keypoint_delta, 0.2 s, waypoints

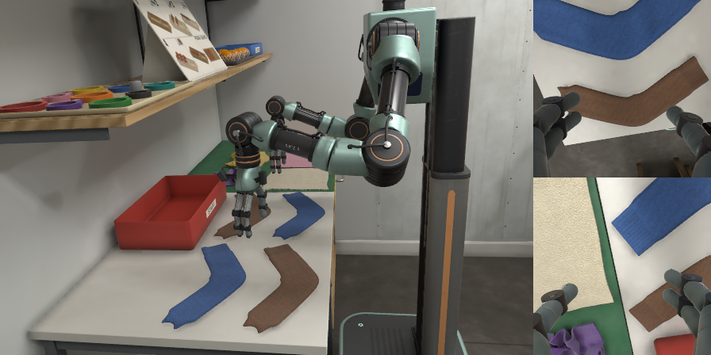R 15 510 1627, 0 100 0, -29 0 -96, 94, tips 0 -58 146, 12 53 147, -12 53 147. L -65 447 980, 0 100 1, 39 -1 92, 94, tips 0 58 146, 12 -53 147, -12 -53 147. Base. Camera 630, -2 32 95, 100 7 0

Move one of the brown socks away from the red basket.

R480505495504500469496500531t500512500i500481500m500481500 L480530541511501461489499535t500489500i500517500m500517500 B500501500
